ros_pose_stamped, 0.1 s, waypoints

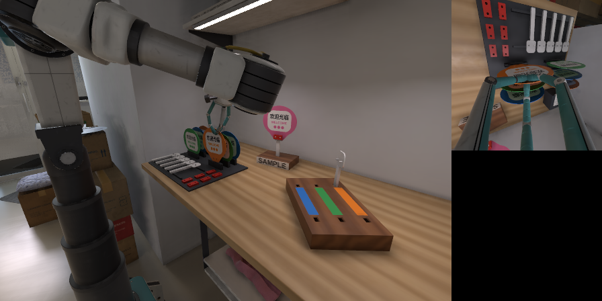R 532 -9 1004, 4 42 -91, 50 78 38, 0, tips 0 -5 198, 4 2 199, -6 3 199. Base. Camera -16 -716 1209, 61 73 -31, 75 -66 -4
pose: {position: {x: 0.5316, y: -0.0093, z: 1.0042}, orientation: {x: -0.255, y: -0.943, z: -0.212, w: 0.039}}
gripper: {position: 0.0000}
thumb: {thumb_x: 0.0000, thumb_y: -0.0047, thumb_z: 0.1984}
index: {index_x: 0.0045, index_y: 0.0023, index_z: 0.1988}
middle: {middle_x: -0.0059, middle_y: 0.0035, middle_z: 0.1992}
base: {forward: 0.0000, left: 0.0000, turn_left: 0.000}

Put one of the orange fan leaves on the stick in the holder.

pose: {position: {x: 0.5314, y: -0.0093, z: 1.0099}, orientation: {x: -0.255, y: -0.943, z: -0.211, w: 0.036}}
gripper: {position: 0.0102}
thumb: {thumb_x: 0.0000, thumb_y: 0.0074, thumb_z: 0.1933}
index: {index_x: -0.0109, index_y: -0.0061, index_z: 0.1917}
middle: {middle_x: 0.0121, middle_y: -0.0069, middle_z: 0.1914}
base: {forward: 0.0000, left: -0.0002, turn_left: 0.000}
